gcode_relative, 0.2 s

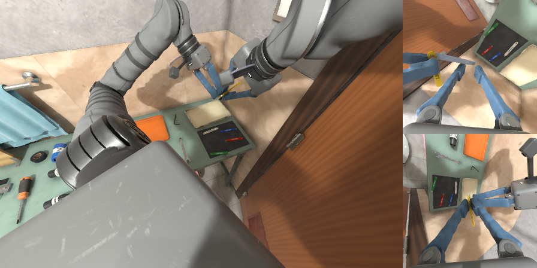R 368 264 391, 14 59 -80, -4 81 59, 3. L 403 321 341, 31 -49 -82, 12 87 -48, 24. Camera 71 55 638, 42 45 -79, 73 -68 0

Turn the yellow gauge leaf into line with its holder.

T1 G91 G1 X-0.1 Y0.1 Z0.0 A0.0 B0.0 C0.0 S0.0
T2 G91 G1 X-30.9 Y-0.9 Z-1.5
